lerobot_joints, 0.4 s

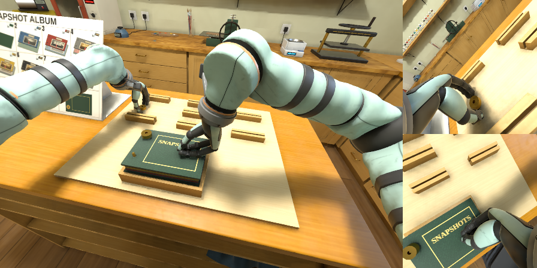R joints 103 55 -54 112 -114 112 -36, 491 -30 78, 12 78 -62, -9 -61 -79, 0, tips 14 34 104, 20 41 105, 5 37 103. L joints 111 37 -77 46 106 -68 33, 773 97 26, 0 0 -100, -94 35 0, 36, tips 12 -15 104, 19 -63 106, 5 -63 106. Torso joints 111. Base. Head -10 23. Camera 253 -16 335, 73 -16 -66, -17 -98 6
{"right_j1.pos": 103.3, "right_j2.pos": 55.3, "right_j3.pos": -53.7, "right_j4.pos": 111.6, "right_j5.pos": -113.9, "right_j6.pos": 111.6, "right_j7.pos": -35.9, "right_grip.pos": 0, "right_thumb_x.pos": 13.6, "right_thumb_y.pos": 33.6, "right_thumb_z.pos": 103.8, "right_index_x.pos": 19.8, "right_index_y.pos": 41.1, "right_index_z.pos": 105.0, "right_middle_x.pos": 4.9, "right_middle_y.pos": 37.3, "right_middle_z.pos": 102.9, "left_j1.pos": 111.1, "left_j2.pos": 37.1, "left_j3.pos": -76.6, "left_j4.pos": 45.5, "left_j5.pos": 106.0, "left_j6.pos": -67.6, "left_j7.pos": 32.9, "left_grip.pos": 45, "left_thumb_x.pos": 12.1, "left_thumb_y.pos": -14.7, "left_thumb_z.pos": 104.2, "left_index_x.pos": 19.5, "left_index_y.pos": -63.4, "left_index_z.pos": 105.7, "left_middle_x.pos": 5.3, "left_middle_y.pos": -63.3, "left_middle_z.pos": 105.6, "t1.pos": 110.6, "forward.pos": 0.0, "left.pos": 0.0, "turn_left.pos": 0.0, "pan.pos": -10.1, "tilt.pos": 23.1}

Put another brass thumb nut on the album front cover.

{"right_j1.pos": 102.8, "right_j2.pos": 55.4, "right_j3.pos": -53.5, "right_j4.pos": 111.7, "right_j5.pos": -113.9, "right_j6.pos": 111.1, "right_j7.pos": -36.0, "right_grip.pos": 0, "right_thumb_x.pos": 13.5, "right_thumb_y.pos": 36.6, "right_thumb_z.pos": 102.7, "right_index_x.pos": 19.1, "right_index_y.pos": 39.3, "right_index_z.pos": 104.3, "right_middle_x.pos": 5.1, "right_middle_y.pos": 40.6, "right_middle_z.pos": 104.8, "left_j1.pos": 110.9, "left_j2.pos": 36.9, "left_j3.pos": -76.5, "left_j4.pos": 45.3, "left_j5.pos": 105.9, "left_j6.pos": -67.4, "left_j7.pos": 32.6, "left_grip.pos": 39, "left_thumb_x.pos": 13.1, "left_thumb_y.pos": -17.7, "left_thumb_z.pos": 105.2, "left_index_x.pos": 20.5, "left_index_y.pos": -59.4, "left_index_z.pos": 105.7, "left_middle_x.pos": 5.3, "left_middle_y.pos": -60.3, "left_middle_z.pos": 105.6, "t1.pos": 110.4, "forward.pos": -0.1, "left.pos": 0.0, "turn_left.pos": 0.0, "pan.pos": -10.0, "tilt.pos": 23.1}
